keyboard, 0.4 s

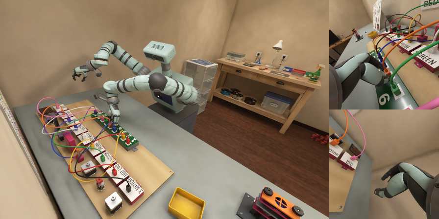R -501 384 903, -37 90 21, -88 -28 -38, 18, tips 12 18 105, 13 60 105, 6 37 62. L -230 518 646, -23 93 -30, -76 3 65, 4, tips 14 -27 104, 14 -49 105, 6 -38 53. Base. Camera 565, 6 51 86, 99 -12 0

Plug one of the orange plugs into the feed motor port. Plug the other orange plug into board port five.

R> s1 L> r6 x4 thumb -2 17 9 index -4 -16 10
